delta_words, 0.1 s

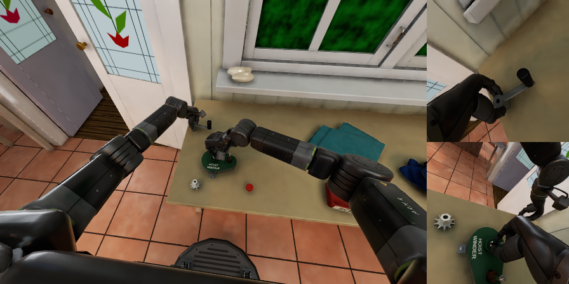R 3 610 410, 1 100 0, -81 1 58, 2, tips 15 35 124, 16 59 125, 7 45 64, -10 41 57, -22 41 52. L -101 639 616, 0 100 0, -29 0 -96, 24, tips 15 -27 124, 24 -65 125, 7 -66 125, -10 -43 56, -22 -42 51. Base. Head 7 51. Camera 679, 0 79 62, 100 0 0

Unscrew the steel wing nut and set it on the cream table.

R right 0 tipaway 0 close 2t501514496i502487496m500500499r499501499l500500500 L down 1 close 15t502471490i499513495m499516493r500500500l501500501 B500500500 E500500
